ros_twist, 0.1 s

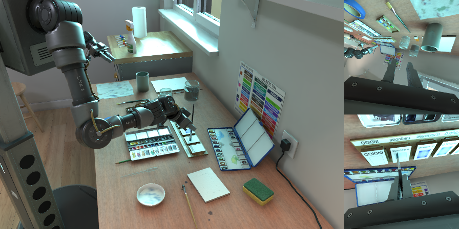R 413 -554 96, 60 -31 -74, 49 87 2, 6. L 581 104 223, 12 -87 -47, 98 18 -9, 26. Base. Camera -455 -1044 786, 70 48 -53, 57 -82 0

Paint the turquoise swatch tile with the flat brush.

right_twist: {linear: {x: 0.061, y: 0.061, z: 0.000}, angular: {x: 0.00, y: 0.00, z: 0.00}}
right_gripper: {position: 0.000}
left_twist: {linear: {x: 0.000, y: 0.000, z: 0.000}, angular: {x: 0.00, y: 0.00, z: 0.00}}
left_gripper: {position: 0.026}
cmd_vel: {linear: {x: 0.000, y: 0.000}, angular: {z: 0.00}}
